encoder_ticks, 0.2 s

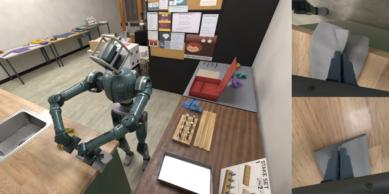R joints 86 32 -106 80 102 -79 -36, 472 -165 103, -25 4 -97, -96 14 25, 3. L joints 83 5 -102 56 101 -85 -48, 500 25 103, -24 3 -97, 96 -14 -25, 3. Torso joints 500. Base. Camera 844 551 1005, -74 -30 -61, -33 94 -7
3027,2409,839,2963,3211,1145,1641,3,2988,2104,885,2690,3198,1077,1502,3,500,0,0,2048

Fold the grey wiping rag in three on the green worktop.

3011,2395,836,2933,3208,1151,1625,5,2979,2089,868,2660,3205,1092,1486,5,504,0,0,2048
